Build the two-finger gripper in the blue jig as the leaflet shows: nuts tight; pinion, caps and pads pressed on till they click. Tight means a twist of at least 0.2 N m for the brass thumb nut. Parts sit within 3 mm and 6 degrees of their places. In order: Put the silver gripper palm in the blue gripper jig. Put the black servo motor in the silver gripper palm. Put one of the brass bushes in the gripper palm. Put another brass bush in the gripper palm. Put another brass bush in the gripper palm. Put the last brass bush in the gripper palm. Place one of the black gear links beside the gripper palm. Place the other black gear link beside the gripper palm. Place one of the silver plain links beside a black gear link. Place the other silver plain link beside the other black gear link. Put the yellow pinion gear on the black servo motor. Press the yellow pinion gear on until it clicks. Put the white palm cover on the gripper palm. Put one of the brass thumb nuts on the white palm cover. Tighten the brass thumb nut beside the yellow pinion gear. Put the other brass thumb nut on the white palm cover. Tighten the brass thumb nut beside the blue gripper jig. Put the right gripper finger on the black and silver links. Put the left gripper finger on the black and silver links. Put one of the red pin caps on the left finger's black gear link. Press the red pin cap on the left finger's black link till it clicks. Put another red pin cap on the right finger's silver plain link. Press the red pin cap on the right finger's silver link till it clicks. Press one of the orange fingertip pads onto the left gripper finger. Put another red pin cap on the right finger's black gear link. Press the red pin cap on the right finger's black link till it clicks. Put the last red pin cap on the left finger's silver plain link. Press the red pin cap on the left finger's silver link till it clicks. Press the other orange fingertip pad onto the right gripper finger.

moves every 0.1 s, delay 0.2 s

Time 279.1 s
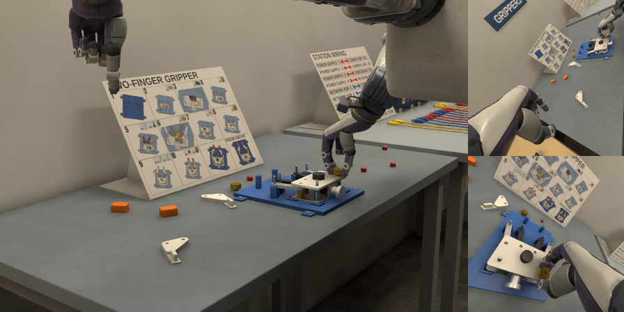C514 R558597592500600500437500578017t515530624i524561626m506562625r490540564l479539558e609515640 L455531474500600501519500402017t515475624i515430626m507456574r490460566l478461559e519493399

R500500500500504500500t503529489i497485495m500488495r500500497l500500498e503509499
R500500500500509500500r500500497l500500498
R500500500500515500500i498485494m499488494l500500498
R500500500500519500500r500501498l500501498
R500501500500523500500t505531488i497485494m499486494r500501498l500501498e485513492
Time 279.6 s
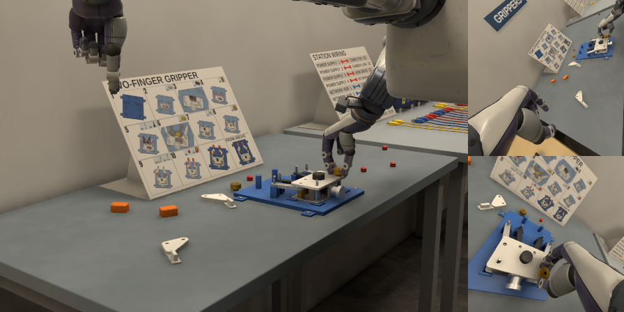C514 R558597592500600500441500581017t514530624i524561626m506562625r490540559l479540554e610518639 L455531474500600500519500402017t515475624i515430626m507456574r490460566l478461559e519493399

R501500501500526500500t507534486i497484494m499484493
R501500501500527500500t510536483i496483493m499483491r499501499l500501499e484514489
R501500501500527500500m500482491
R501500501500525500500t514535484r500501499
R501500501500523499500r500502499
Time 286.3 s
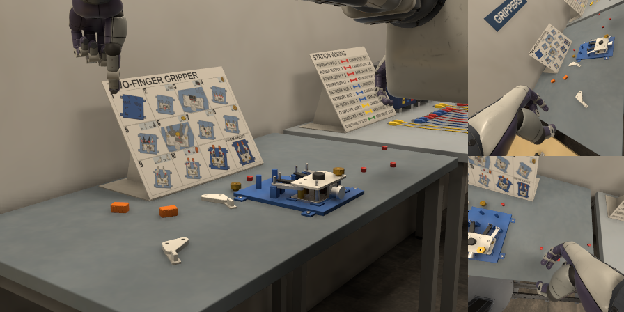C514 R600560633506586449450546573033t515523624i524571625m507570625r490540566l479539560e688498620 L455530474500600501519501402017t515475624i515430626m507456574r490460566l478461559e519493399

R534466527517491507500e525477460
R533466525517492505500e522478461
R531468521517493504500e517479463
R528470518516494502500e515483466
R524473515515495501500e510484471
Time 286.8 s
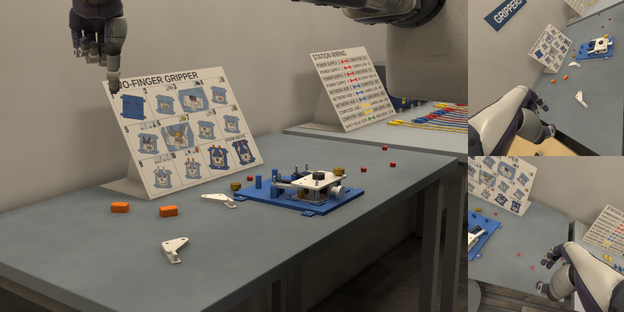C514 R615545646500596472435521573033t515523624i524571625m507570625r490540566l479539560e702486601 L455531474500600501519500402017t515475624i515430626m507456574r490460566l478461559e519493399

R520477512513496500500e507487476
R517481509510497500500e505488479
R513485506508497500500e503493485
R508490504505498500500e502495490
R504495502
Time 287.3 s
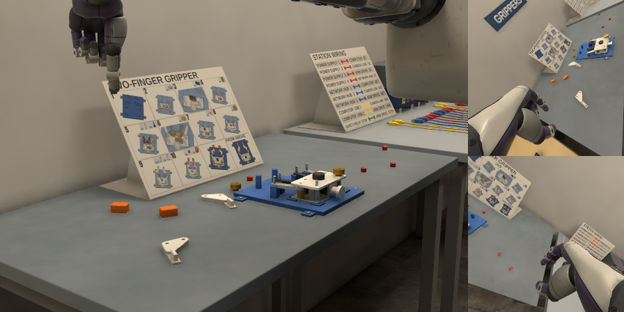C514 R627532654500600496429502570033t515523624i524571625m507570625r490540566l479539560e707479587 L455531474500600501519500402017t515475624i515430626m507456574r490460566l478461559e519493399

R502499501
hold
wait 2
Lt500501500i500499500m500500501
Lt500509502i501490502m499499511
Lt500522502i501478502m498487534
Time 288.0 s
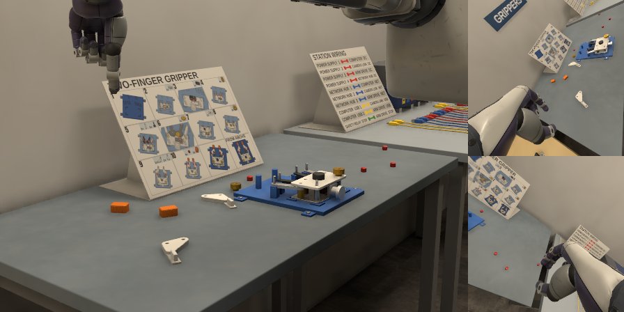C514 R628530655500600500428500569033t515523624i524571625m507570625r490540566l479539560e708478585 L455530474500600501519500402017t515475624i515430626m507456574r490460566l478461559e519493399

Lt500530499i505471499m498458546
Lt500526496i508477496m500447536
Lt500516497m502454514
Lm502475501
Lm501490499
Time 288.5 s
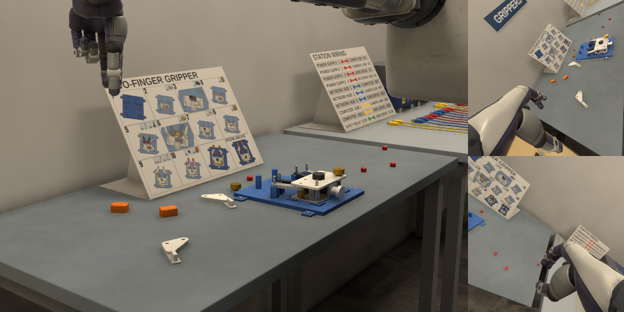C514 R628530655500600500428500569033t515523624i524571625m507570625r490540566l479539560e708478585 L455531474500600501519500402088t515508624i522399626m505410626r490460566l478461559e519493399

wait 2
L501500502t500493501i500500499m500504500
L502500506t500483501i500509499m500512500
L505500516499501501500t500484501m500512500
L509500527499502500500t500487500i501506498m500512500
L513500539500503500500t500486500i501510499m500512500
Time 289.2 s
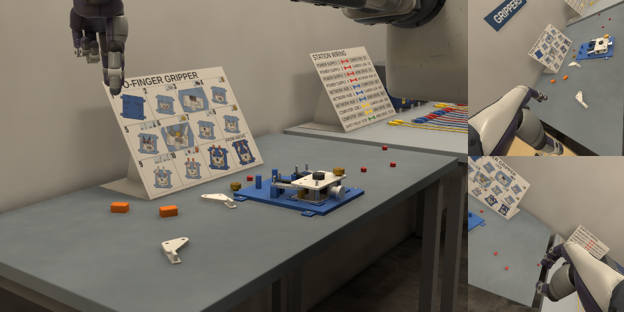C514 R628530655500600500428500569033t515523624i524571625m507570625r490540566l479539560e708478585 L456530475500600501519500402088t515504624i523403627m506400625r490460566l478461559e519493399

L515500546500504500500t500486500i500513500m500512500
L516500549500504500500t500494500i500513500m500512500
L516500550500504500500t500497500i500506500m500510500
L516500550501503500500t500498500i500505500m500505500
L516501551501503500500m500503500
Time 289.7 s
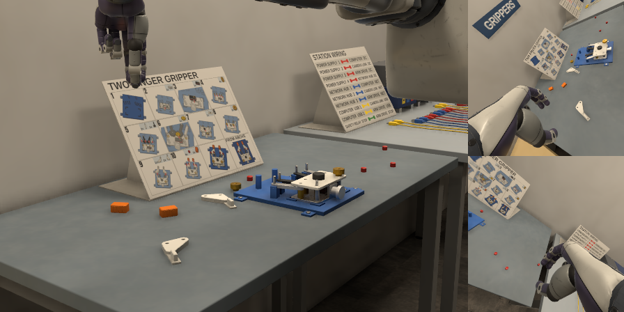C514 R628530655500600500428500569033t515523624i524571625m507570625r490540566l479539560e708478585 L462530493500600499514499401048t515483624i524421625m506420625r490460566l478461559e510493404

L516505550501504500500t500499500i500501500m500501500
L517511551500504500500t500497500i500501500m500503500r500500498l501500498
L517520550500504500500t500499500m500501500r501500500l501500500
L517527551500504500500t500496500i500502500m500502500r500500499l500500499
L516532550501504500500t501500500i500500501m500499500r500500501l500500501
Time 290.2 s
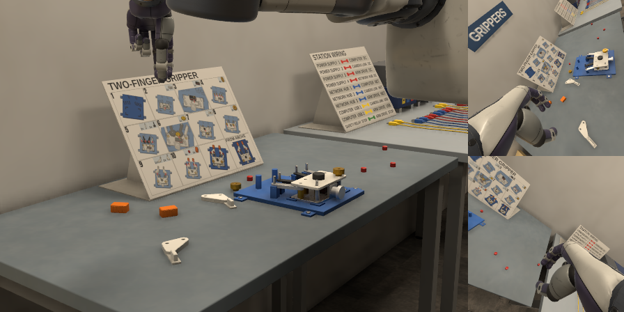C514 R628530655500600500428500569033t515523624i524571625m507570625r490540566l479539560e708478585 L469532517500600500508500400040t515481624i524426625m506426625r490460565l479461559e493496416

L516534550501504500500t500501500e470513543
L516535550500503501500i500499500e473516544
L516535551500504501500e475518547
L517536551500504500500e479523551
L517536551501504500500e483523552
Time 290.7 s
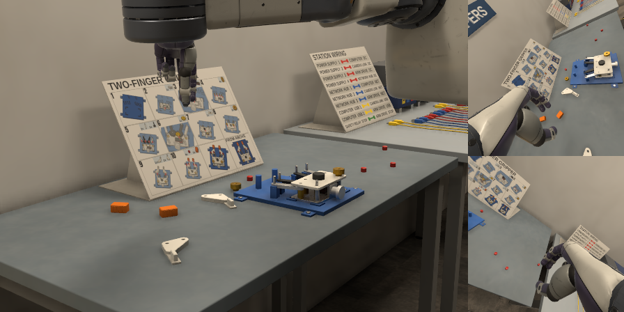C514 R628530655500600500428500569033t515523624i524571625m507570625r490540566l479539560e708478585 L477547541500600500502500400039t515480624i524426626m506426625r490460566l479461559e478503435

L517535550501503500500e487523551
L516536550501503501500e490521552
L516535550500504501500e495524554
L516535550500504501500e499524554
L516535550500504500500e503524552
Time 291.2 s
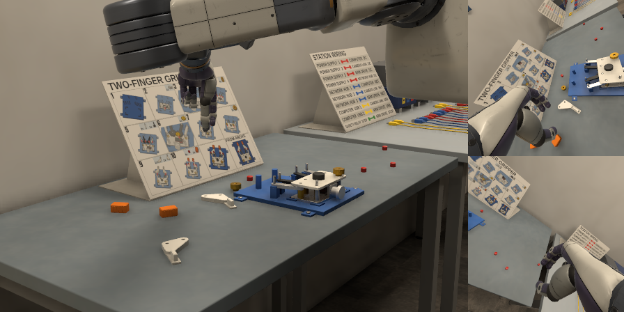C514 R628530655500600500428500569033t515523624i524571625m507570625r490540566l479539560e708477585 L485564566501600500496500400040t515481624i524426625m506426625r490460566l479461559e470514460

L516535550501503500500e506522552
L516535550501503500500e510521551
L515535549501504501500
L513535544
L511535537501503500500
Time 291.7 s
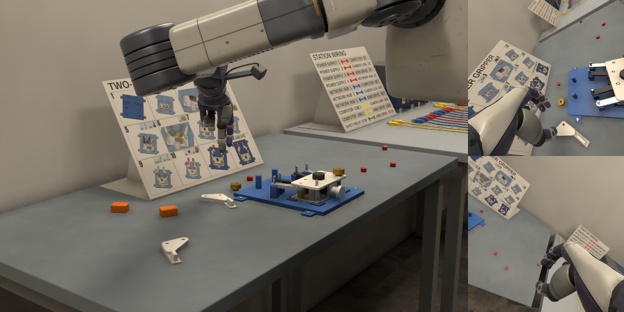C514 R628530655500600500428500569033t515523624i524571625m507570625r490540566l479539560e708478585 L493581590501600500489500401040t515481624i524426625m506426625r490460566l479461559e471525487

L507531525
L503526513
L500518505500500501500
L499511501
hold
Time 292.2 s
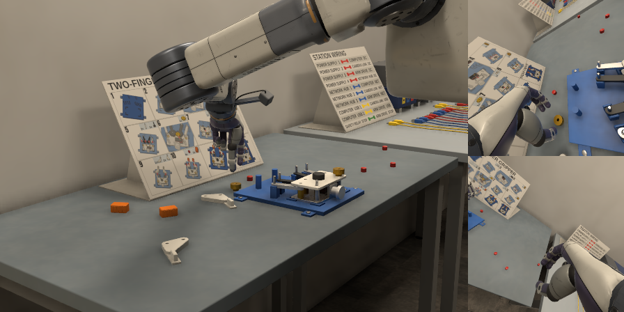C514 R628530655500600499428500569033t515523624i524571625m507570625r490540566l479539560e708477585 L499597606501600500485500401040t515481624i524426625m506426625r490460566l479461559e478533503

hold
hold
hold
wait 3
L501509500
L501517499
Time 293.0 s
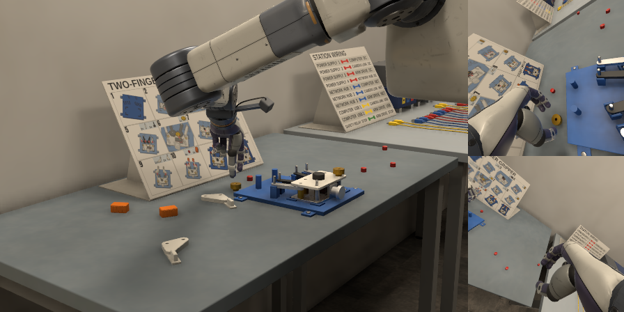C514 R628530655500600500428500569033t515523624i524571625m507570625r490540566l479539560e708477585 L498599606500600500485500401040t515481624i524426625m506426625r490460566l479461559e479535503

L501520499
L500515500
L500510500
L500508500
L500506500
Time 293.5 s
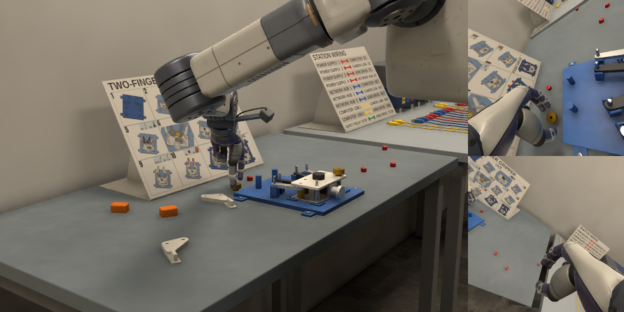C514 R628530655500600500428500569033t515523624i524571625m507570625r490540566l479539560e708477585 L499605606500600500485500401040t515481624i524426625m506426625r490460566l479461559e481538504

L500505500
hold
hold
hold
hold
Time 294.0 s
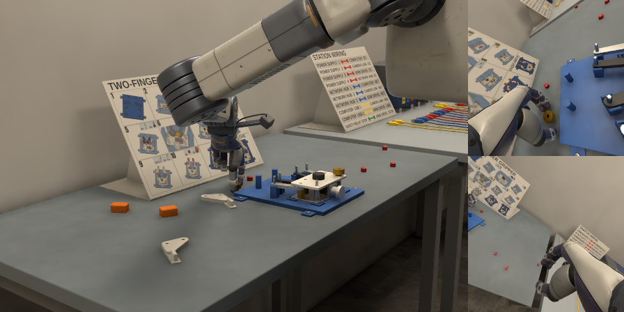C514 R628530655500600500428500569033t515523624i524571625m507570625r490540566l479539560e708477585 L499608606500600500485500401040t515481624i524426625m506426625r490460566l479461559e482539504

hold
L500500501
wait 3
Lt500495500i500505500m500505500
hold
Lt500495500i500505500m500505500
Lt500496500i500505500m500505500
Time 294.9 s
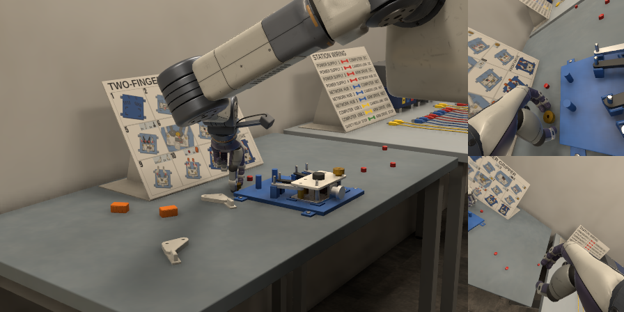C514 R628530655500600500428500569033t515523624i524571625m507570625r490540566l479539560e708477585 L499608606500600500485500401034t515478624i524429625m506429625r490460566l479461559e482539504

Lt500496500i500505500m500505500
Lt500496500i500505500m500505500
Lt500496500i500505500m500505500
Lt500498500i500501500m500505500
Lt500498499i500502499m500501499
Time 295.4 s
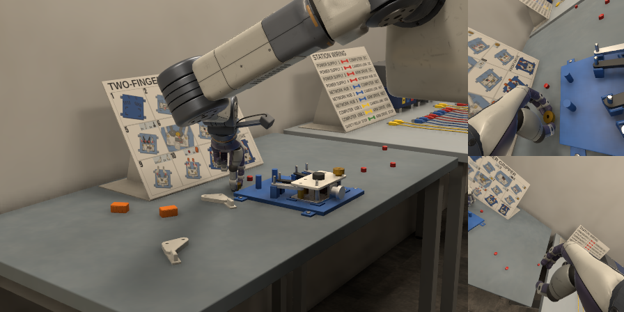C514 R628530655500600500428500569033t515523624i524571625m507570625r490540566l479539560e708477585 L499608606500600500485500401022t515473624i524435626m506436625r490460566l479461559e482539504

L500500500t500492498i499504499m500502499r500500499l500500499
Lt501488497i499506498m500503498r500500497l500500497
Lt501489497m500504498l501500497
Lm500505498r500500497
Lr500500497l501499498
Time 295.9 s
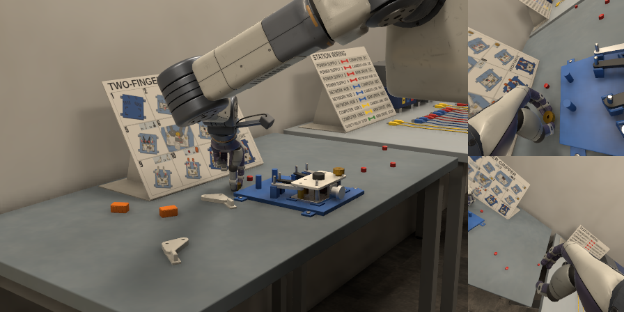C514 R628530655500600500428500569033t515523624i524571625m507570625r490540566l479539560e708477585 L499608606500600500485500401019t515471624i524437625m506438625r490460564l478461557e482539504

Ll500500498
Lt501489497i499506498r500500497l500500498
Ll500500498
Lr500499497l500499498
L500499500i499506499m500505498l500499498
L500498500
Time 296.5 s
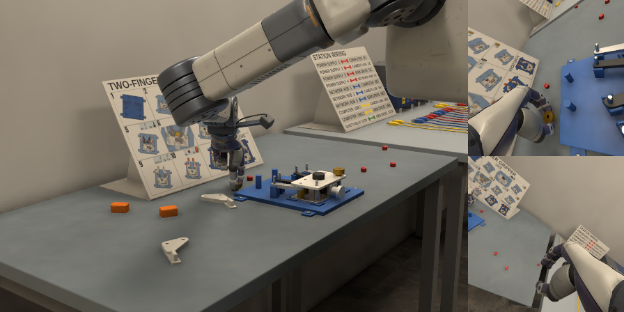C514 R628530655500600500428500569033t515523624i524571625m507570625r490540566l479539560e708477585 L499608606500600500485500401018t515471624i524437625m506438625r490460559l479460554e482539504

L500495500i499507498m500506498r499499499l500499499
L500492500
L500484500e494491498
L501473499t502488497r500499499e491486497
L505464496500503500500e489482495
